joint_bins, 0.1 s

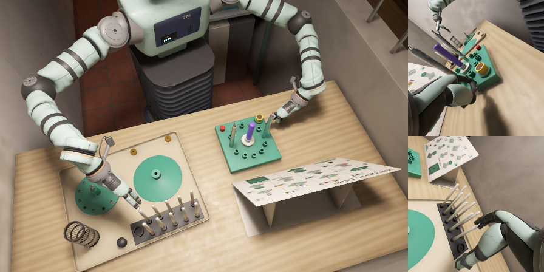R joints 62 85 -39 86 113 -72 17, 588 -411 186, 1 1 -100, 94 33 1, 75, tips 13 -4 105, 20 83 106, 5 83 106. L joints 59 59 -47 85 127 -76 -35, 546 203 35, 1 -5 -100, -14 99 -5, 0, tips 28 -65 80, 24 -92 102, 5 -34 54. Torso joints 190. Base. Camera 905 -325 1000, -41 22 -89, 49 87 -1

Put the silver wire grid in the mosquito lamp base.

127 127 130 112 134 125 115 238 128 128 128 128 128 128 128 128 128 128 128 128 128 128 128 128 0 128 128 128 128 128 128 128 128 128 128 128 128 128
